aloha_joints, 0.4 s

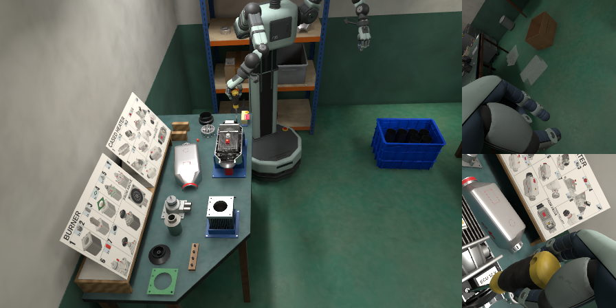R joints 132 8 -9 78 52 -42 48, 509 -457 1116, -5 2 -100, -19 -98 -1, 22, tips 12 20 104, 20 58 106, 5 52 104, -8 36 47. L joints 170 19 -24 121 -13 -16 -42, 453 331 1151, -1 1 -100, -95 30 1, 5, tips 13 -26 104, 13 -52 106, 5 -36 63, -9 -34 56. Torso joints 820. Base. Camera 1854 -951 2060, -70 23 -68, 38 92 -7
[2.975, 0.339, -0.423, 2.111, -0.233, -0.277, -0.737, 0.06, 0.013, -0.026, 0.104, 0.013, -0.052, 0.106, 0.005, -0.036, 0.063, -0.009, -0.034, 0.056, 2.312, 0.141, -0.149, 1.367, 0.903, -0.737, 0.842, 0.28, 0.012, 0.020, 0.104, 0.020, 0.058, 0.106, 0.005, 0.052, 0.104, -0.008, 0.036, 0.047, 0.820, 0.000, 0.000, 0.000]

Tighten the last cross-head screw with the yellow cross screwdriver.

[2.971, 0.339, -0.420, 2.108, -0.233, -0.276, -0.735, 0.07, 0.013, -0.026, 0.105, 0.013, -0.052, 0.105, 0.005, -0.037, 0.063, -0.009, -0.034, 0.056, 2.627, 0.313, -0.237, 1.790, 0.425, -0.146, 0.189, 0.09, 0.015, 0.041, 0.099, 0.017, 0.040, 0.100, 0.006, 0.049, 0.103, -0.008, 0.036, 0.047, 0.820, 0.000, 0.000, 0.000]
